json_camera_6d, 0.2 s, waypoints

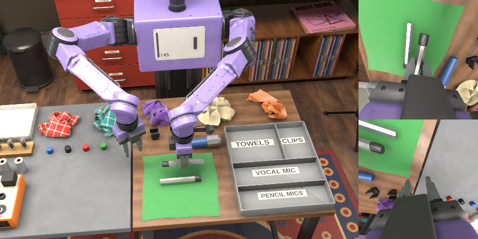R -159 101 1422, 3 69 72, -86 39 -34, 39. L 15 140 1406, 2 69 72, -7 -72 69, 19. Base. Camera 1177, -2 -69 -72
{"right": {"position": [-0.159, 0.101, 1.422], "rotation": [0.517, 0.604, -0.607, -0.855, 0.390, -0.341], "gripper": 0.039}, "left": {"position": [0.015, 0.140, 1.406], "rotation": [-0.997, 0.069, -0.032, -0.072, -0.719, 0.691], "gripper": 0.019}, "base": [0.000, 0.000, 0.000]}

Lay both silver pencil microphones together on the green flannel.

{"right": {"position": [-0.164, 0.096, 1.431], "rotation": [0.369, 0.664, -0.650, -0.929, 0.286, -0.235], "gripper": 0.039}, "left": {"position": [0.003, 0.155, 1.418], "rotation": [-0.997, 0.067, -0.033, -0.071, -0.716, 0.695], "gripper": 0.016}, "base": [0.000, 0.000, 0.000]}
